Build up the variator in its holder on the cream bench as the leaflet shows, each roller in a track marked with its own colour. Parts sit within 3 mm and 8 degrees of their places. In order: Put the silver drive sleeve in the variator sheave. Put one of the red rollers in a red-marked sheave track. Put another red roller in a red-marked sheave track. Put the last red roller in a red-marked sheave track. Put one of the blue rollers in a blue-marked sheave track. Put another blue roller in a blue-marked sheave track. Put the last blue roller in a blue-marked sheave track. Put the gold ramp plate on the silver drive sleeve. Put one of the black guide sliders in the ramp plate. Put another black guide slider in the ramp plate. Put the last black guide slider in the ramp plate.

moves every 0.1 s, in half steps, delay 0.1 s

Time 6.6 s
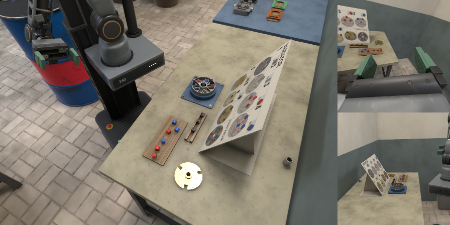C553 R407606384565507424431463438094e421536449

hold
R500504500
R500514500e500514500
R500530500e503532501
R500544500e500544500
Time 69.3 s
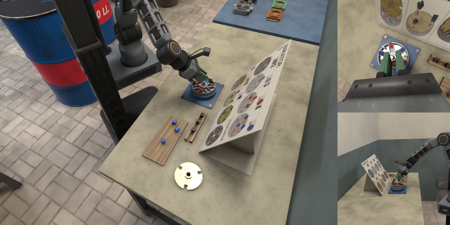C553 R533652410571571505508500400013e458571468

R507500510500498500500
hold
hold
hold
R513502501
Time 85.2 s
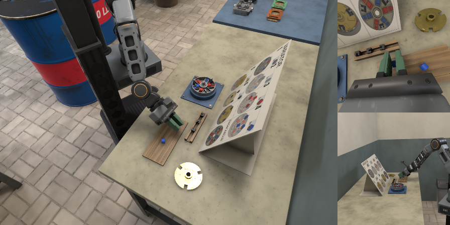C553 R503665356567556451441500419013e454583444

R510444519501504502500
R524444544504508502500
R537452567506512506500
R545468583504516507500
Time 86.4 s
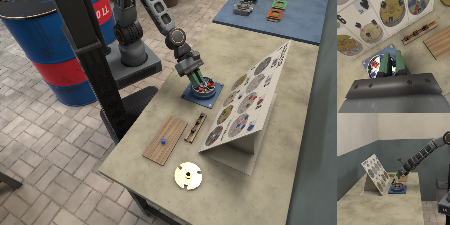C553 R527651400545567441420500439013e455568478

R529510555505510504500
R520508537504506502500
R513504523503504501500
R505502511
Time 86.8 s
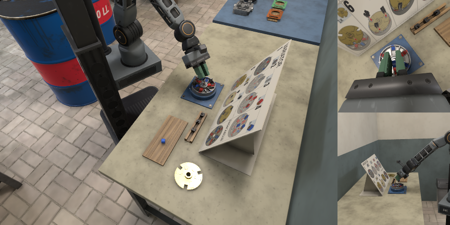C553 R533652410540570441417500445013e456568481

hold
hold
hold
R506502491
R512504482
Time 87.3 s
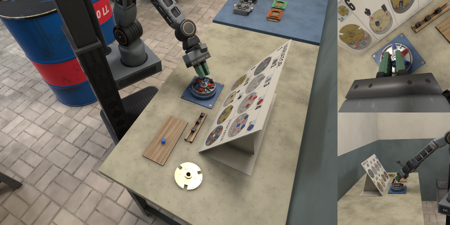C553 R533652411539570441416501445013e456568481

R520508472
R524512467
R521520470
R516528477
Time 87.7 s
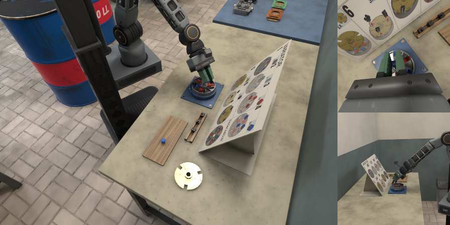C553 R537655405539570441416500445013e461569477

R508530487
R504532495
R500526500
R501522502
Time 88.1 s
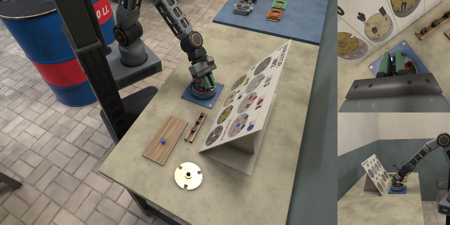C553 R539662403539570441416501445013e467572472

R500514500
R500512500
hold
hold
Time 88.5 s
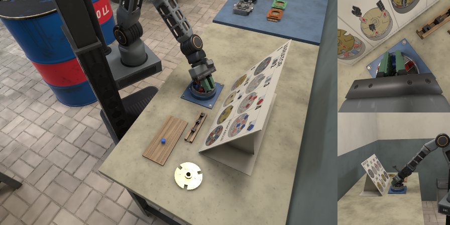C553 R539664403540570441416501445013e468573472

hold
R500500500500500500510
R500500500500500500504
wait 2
R500500500
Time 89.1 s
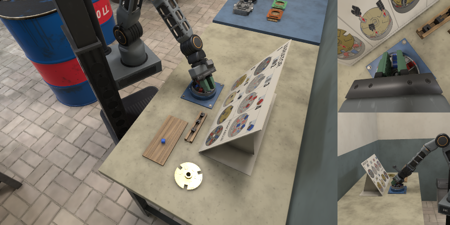C553 R539664403540570441416501445022e468573472

hold
hold
hold
hold
R500492500
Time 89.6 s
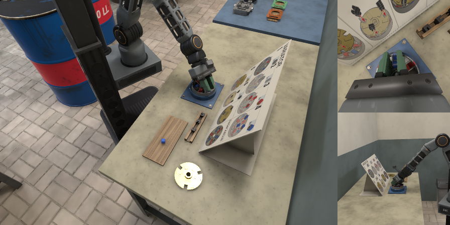C553 R539664403539570441416501445017e468573471

R500482500
R500468500
R498462497
R482464483497506499500
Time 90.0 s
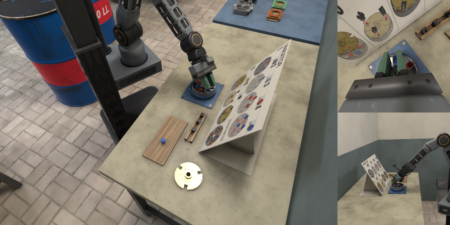C553 R539659403540570441416501445017e465571474

R464476467494514499504
R443488449494520499500
R429500436494526499500
R422508432493528500500
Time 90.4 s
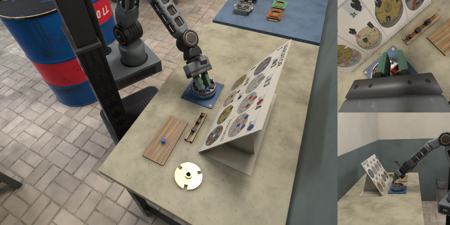C553 R530655395533568435411500454021e462570474

R420512430493528500500
R420512430493528500500
R420512430493528500500
R420512430492528498500
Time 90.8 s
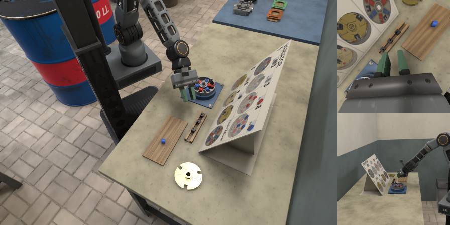C553 R513658380519564426404498473021e461571469

R420512430491526497500
R424512435491524497500
R430510441492522498500
R441508450492520498500
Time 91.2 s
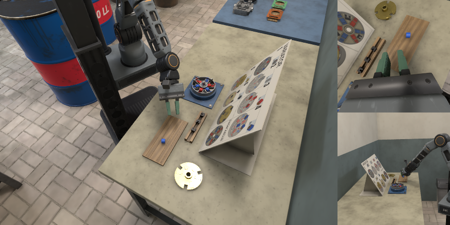C553 R496660365507560420400499491021e461574462

R454506459492514498500
R468506473494510499500
R482504483497506499500
hold
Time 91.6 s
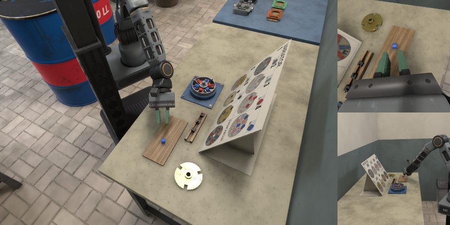C553 R488662358500556417400501501021e460576456

hold
R500498500
hold
R499500498
R501504490
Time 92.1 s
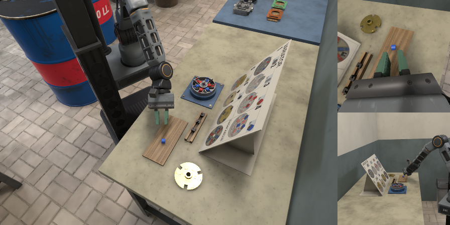C553 R487662357499556417400500501021e460576456

R500506478500502500500
R500510464500504500500
R501512454500504500500
R502514448500506500500
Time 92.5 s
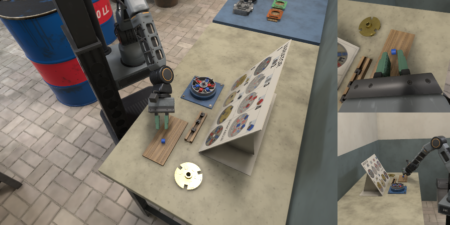C553 R487663352498556417400500503021e461579452

R502514453
R501516468
R499516484499502498500
R501512494
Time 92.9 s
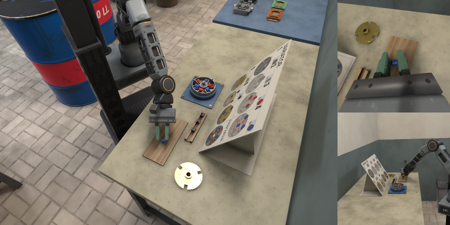C553 R487667343496556417400500506021e463584445

R502510499500500500500
hold
R500502500
hold
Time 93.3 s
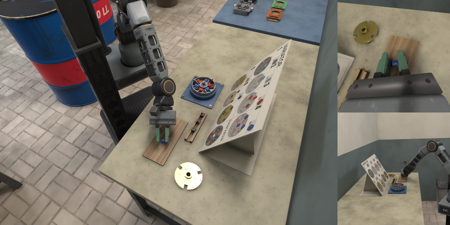C553 R487669343495556417400501506021e463585444

R500500500500500500479
hold
hold
hold
hold
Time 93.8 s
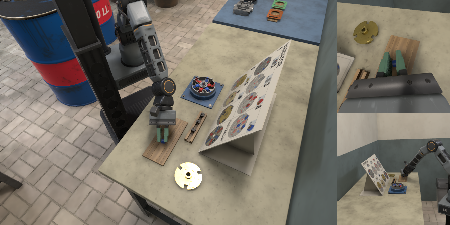C553 R487668343495556417400501506013e463585444

hold
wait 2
R500494500
R500484500
R500474500
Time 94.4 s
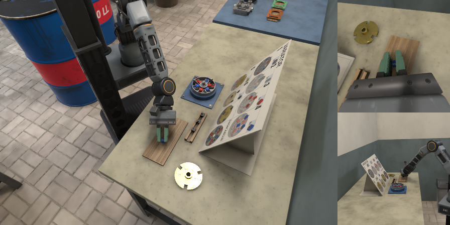C553 R487668343495556417400501506013e463585444

R502466503
R508456512500502500500
R517448525500504500500
R530450549500508500500
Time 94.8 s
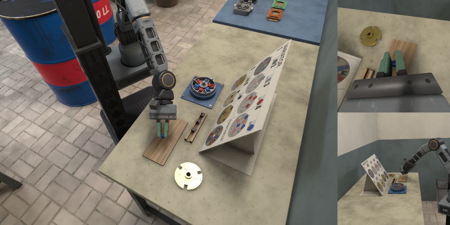C553 R488660344495555417400501507013e462582448

R544458570501512502500
R555468583501514502500
R557478587502516499500
R557486590502516499500
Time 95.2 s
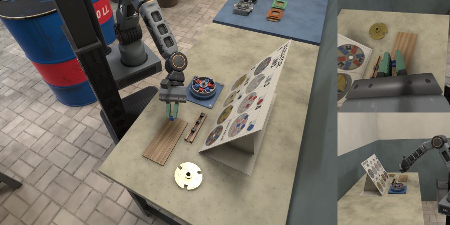C553 R498651359488556418401501515013e464576458

R558488588503516501500
R558490588503516501500
R558490588502516499500
R560492590500516500500
